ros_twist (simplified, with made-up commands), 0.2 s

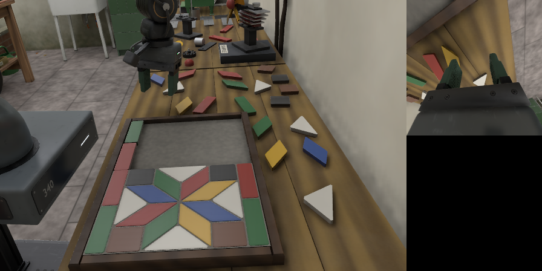R 336 243 51, -9 -2 -100, -98 17 9, 58. Camera 541 -527 365, -12 86 -50, 99 10 -6

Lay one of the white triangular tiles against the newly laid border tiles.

twist: {linear: {x: 0.041, y: 0.229, z: -0.005}, angular: {x: 0.00, y: -0.20, z: -0.44}}
gripper: {position: 0.058}
